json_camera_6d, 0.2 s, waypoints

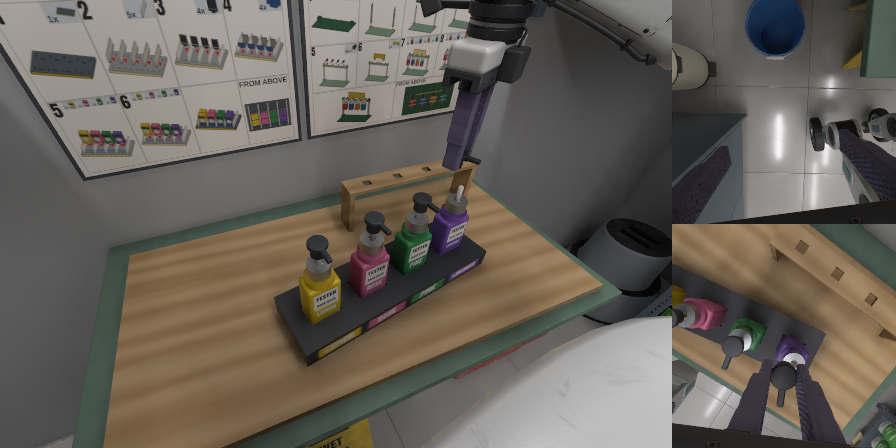R 192 -107 490, 0 74 67, 67 -49 55, 27. L -400 385 180, 0 75 67, 85 -35 39, 128. Base. Head -32 42. Camera 505, 0 -75 -67
{"right": {"position": [0.192, -0.107, 0.490], "rotation": [-0.739, -0.449, 0.502, 0.674, -0.495, 0.549], "gripper": 0.027}, "left": {"position": [-0.400, 0.385, 0.180], "rotation": [-0.530, -0.565, 0.632, 0.848, -0.354, 0.395], "gripper": 0.128}, "base": [0.000, 0.000, 0.000], "head": [-0.559, 0.729]}

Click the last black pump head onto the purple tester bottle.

{"right": {"position": [0.213, -0.097, 0.503], "rotation": [-0.625, -0.520, 0.582, 0.781, -0.419, 0.464], "gripper": 0.014}, "left": {"position": [-0.400, 0.385, 0.181], "rotation": [-0.530, -0.565, 0.632, 0.848, -0.354, 0.395], "gripper": 0.128}, "base": [-0.001, 0.000, 0.000], "head": [-0.558, 0.729]}
